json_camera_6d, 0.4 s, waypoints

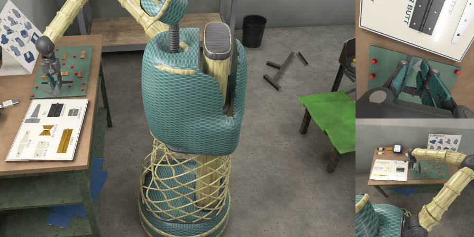R -622 -173 1885, 1 75 67, -100 4 -3, 20. Base. Camera 1208, 0 -74 -67
{"arm": {"position": [-0.622, -0.173, 1.885], "rotation": [0.052, 0.665, -0.745, -0.999, 0.043, -0.031], "gripper": 0.020}, "base": [0.000, 0.000, 0.000]}

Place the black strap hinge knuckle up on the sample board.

{"arm": {"position": [-0.658, -0.238, 1.975], "rotation": [0.061, 0.666, -0.744, -0.998, 0.043, -0.043], "gripper": 0.020}, "base": [0.000, 0.000, 0.000]}
